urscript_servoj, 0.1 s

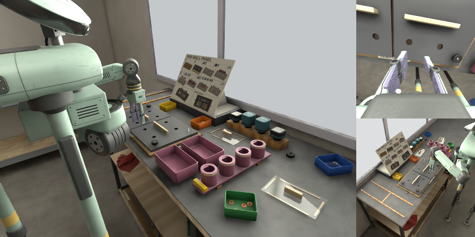R joints -118 102 62 136 61 99 149, 426 213 102, 0 0 -100, 14 -99 0, 40. Torso joints 581. Base. Camera 94 -671 514, 48 77 -42, 83 -55 -7
servoj([-2.0639, 1.7857, 1.0868, 2.3674, 1.0675, 1.7347, 2.6058])
rq_move(171)
set_torso([0.581])
set_base([0.000, 0.000, 0.0000])

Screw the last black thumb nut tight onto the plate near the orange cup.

servoj([-2.0649, 1.7845, 1.0875, 2.3661, 1.0679, 1.7353, 2.6081])
set_base([0.000, -0.039, -0.0001])
